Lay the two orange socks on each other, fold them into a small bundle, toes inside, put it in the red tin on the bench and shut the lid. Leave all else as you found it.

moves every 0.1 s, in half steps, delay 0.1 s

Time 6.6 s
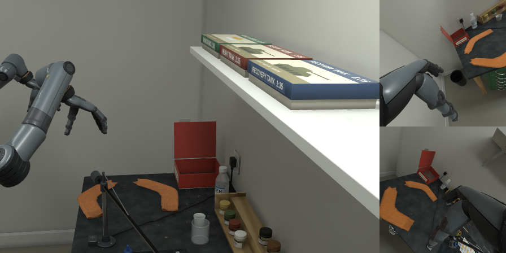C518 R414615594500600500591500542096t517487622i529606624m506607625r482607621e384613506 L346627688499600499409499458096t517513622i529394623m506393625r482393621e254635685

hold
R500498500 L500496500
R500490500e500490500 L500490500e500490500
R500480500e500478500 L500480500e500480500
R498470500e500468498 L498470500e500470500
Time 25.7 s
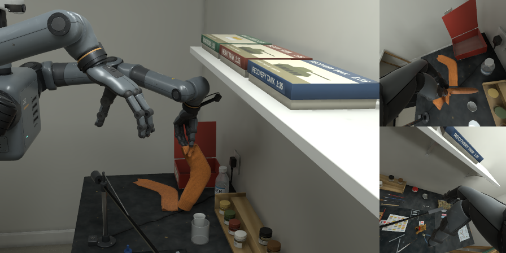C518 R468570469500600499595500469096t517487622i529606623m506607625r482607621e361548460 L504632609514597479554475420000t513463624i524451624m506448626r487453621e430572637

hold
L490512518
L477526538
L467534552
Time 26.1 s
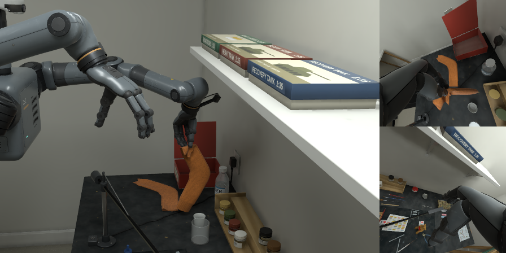C518 R468570468500600499595500469096t517487622i529606623m506607625r482607621e361548460 L503633611514597479554475420000t513463624i524451624m506448626r487453621e430572639

L464538557498500500500
L462544557e477498573
L463546553e477472552
L461552552500500500500e479456538
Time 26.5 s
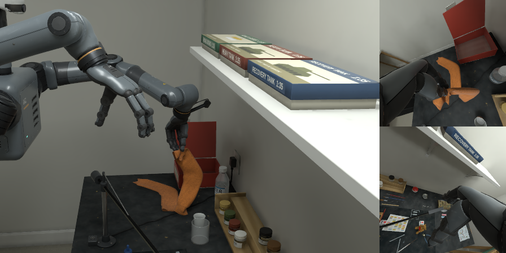C518 R468569469500600499595500469096t517487622i529606623m506607625r482607621e361548460 L495643624515596478554474420000t513463624i524451624m506448626r487453621e426573656

L460556554e478460532
L462560555e481474526
L464564557e484486523
L464564555e487492522
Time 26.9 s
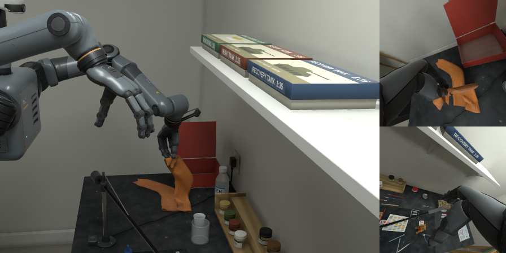C518 R468570469500600499595500469096t517487622i529606623m506607625r482607621e361548460 L487655635515596478554474420000t513463624i524451624m506448626r487453621e422565663

L462564555e487496522
L463562553e489502520
L463562553e490504518
L465562553e492508517
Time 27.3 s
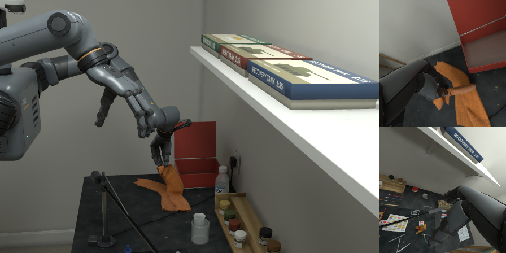C518 R468570469500600499595500469096t517487622i529606623m506607625r482607621e361549460 L480668646515596478555474420000t513463624i524451624m506448626r487453621e419564668

L464564555e492512517
L462566555e492518519
L462566555e492518517
L462564555e494522515
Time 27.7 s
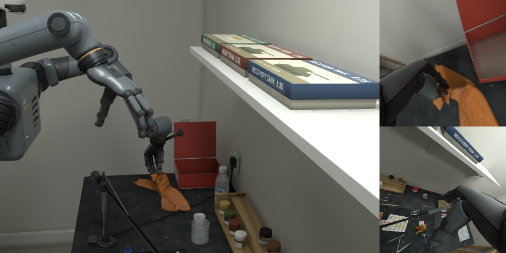C518 R468570469500600499595500469096t517487622i529606623m506607625r482607621e361549460 L471683659515596478554474420000t513463624i524451624m506448626r487453621e417567672

L463562553i498520490r500499500e494526515
L471550543t506475489i499510495m500506496r499494500
L478536532t504496497i501493500m500492498r498483502
L487520520t503513500i502482501m500487500r498481501
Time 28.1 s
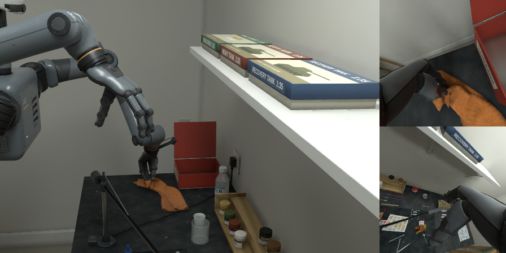C518 R468570469500600499595500469096t517487622i529606623m506607625r482607621e361548460 L464695669515596478554474420000t513462624i524450625m506447626r487450621e416572675

Lt504516500i502480500m500482500r498481501
Lt502517501i502483500m500487500r499490499
Lt500507500i501493499m500493499r500496498
Lm500499499
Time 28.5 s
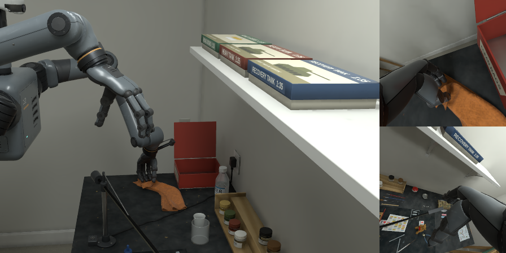C518 R468570469500600499595500469096t517487622i529606623m506607625r482607621e361548460 L463697671515596478554474420028t517475624i526431625m506431625r485430622e415574676

Li500501500
Lt500499500
L500496500t500503500i500497500m500497500r500497500e494504509
L498478500t500508500i501492500m500491500r499491500e483494519
L500456498502498500500t500509500i501491500m500491500r499490500e481484520
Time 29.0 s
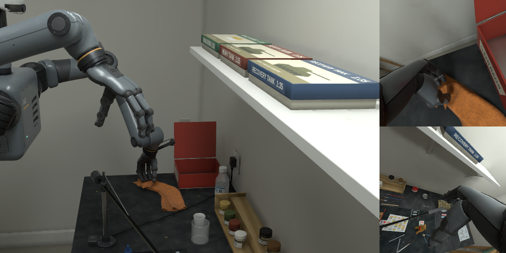C518 R468570469500600499595500469096t517487622i529606623m506607625r482607621e361548460 L463697671515596478554474420032t517477624i526429625m506429624r485429621e415574677

L522440487507498504500t500507500
L539438474516496510500
L556452464521494515500m500499500
L562470457524492518500
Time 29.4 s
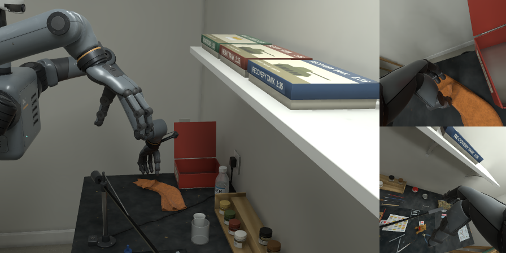C518 R467569469500600499595500469096t517487622i529606623m506607625r482607621e361548460 L466686669512598484557480420049t517486624i527421625m506421624r484420621e415570676

L552484463521494517500
L535490473514496511500
L515494487507498506500
hold
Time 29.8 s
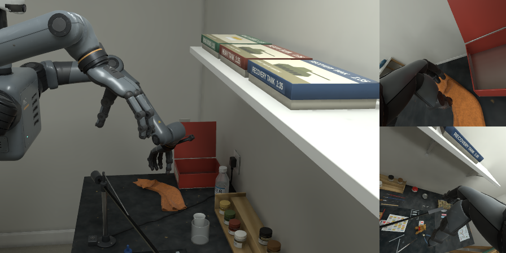C518 R468570468500600499595500468096t517487622i529606623m506607625r482607621e361548460 L477681661501600499561499421050t517486624i527420625m506420624r484420621e424576661

L500500502
hold
L502504500
L504522493500498498500
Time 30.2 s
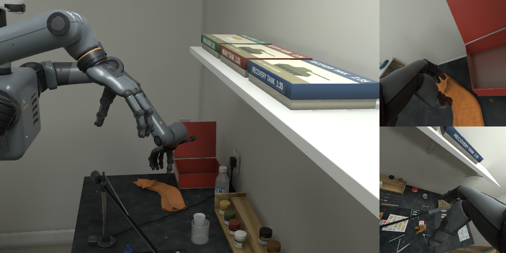C518 R467569469500600499595500469096t517487622i529606623m506607625r482607621e361548460 L478680661500600500561500421050t517486624i527420625m506420624r484420621e425577660

L505544487500496498500
L506560485500496500500
L507564489500496500500
L504562493
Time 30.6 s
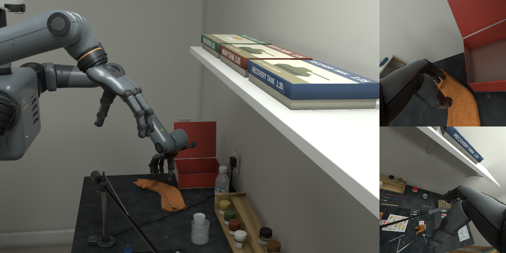C518 R468570469500600499595500469096t517487622i529606623m506607625r482607621e361548460 L479689659500600500563500423050t517486624i527420625m506420624r484420621e426585656

L501552496
L498532500
L498514501
L500508500500498500500
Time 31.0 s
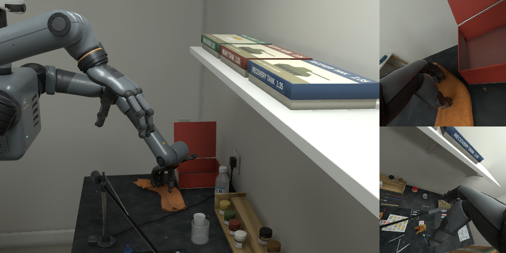C518 R468570469500600499595500469096t517487622i529606623m506607625r482607621e361548460 L479700658500600500564500423050t517486624i527420625m506420624r484420621e427595652

L500508500t500497500i500503500m500503500r500502500
L500508500t500495500i500505500m500505500r500505500
L500508500t500495500
L500508500t500495500i500505500m500505500r500504500
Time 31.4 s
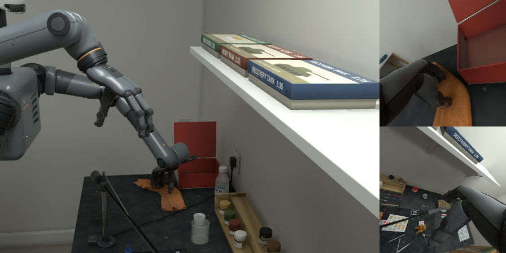C518 R467570469500600499595500469096t517487622i529606623m506607625r482607621e361548460 L479701658500600501565500424047t516485624i526422625m506422624r485421621e427596651

Lt500496500i500505500m500504500r500504500
Lt501496500m500504500r500504500
Lt501496500i500504500m500504500r500504500
Lt501495500i500505500m500504500r500504500
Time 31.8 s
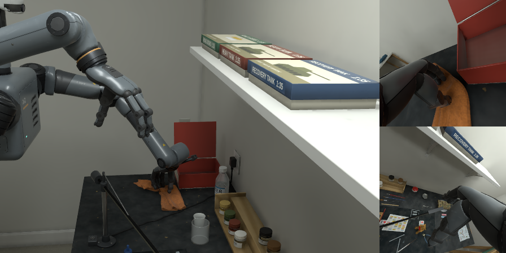C518 R467570469500600499595500469096t517487622i529606623m506607625r482607621e361548460 L479701658500600501565500424039t516482624i526427625m506427624r485427621e426597651

Lm500504501r500504500
Lt500495500i500504500m500504501r500504500
Lt500495500i500505500m500504500r500504500
Lt500494500m500505500r500504500
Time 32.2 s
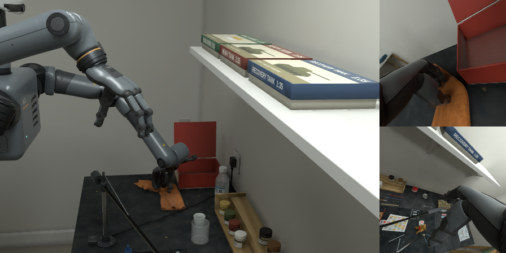C518 R467570469500600499595500469096t517487622i529606623m506607625r482607621e361548460 L479701658500600501565500424032t517479624i526430625m506431624r485431621e427597651

Lt500494500i500505500m500505500r500504500
Lt500494500i500505500m500505500r500504500
Lt501494500i500505500m500505500r500504500
Lt501493499i500505500m500505500r500504500
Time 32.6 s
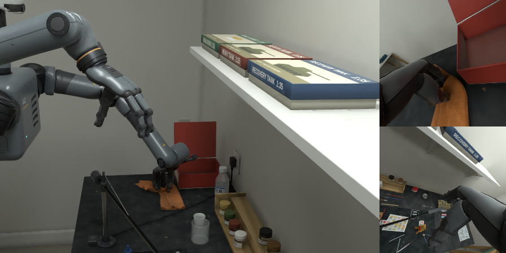C518 R467570469500600499595500469096t517487622i529606623m506607625r482607621e361548460 L479701658501600501565500424021t516474624i525436625m506437624r486436621e426597651

Lt501493499i500505500m500505500r500504500
Lt500493499i500505500m500505500r500504500
Lt500495500i500505500m500505500r500504500
Lt500495500i499506500m500505500r500504500
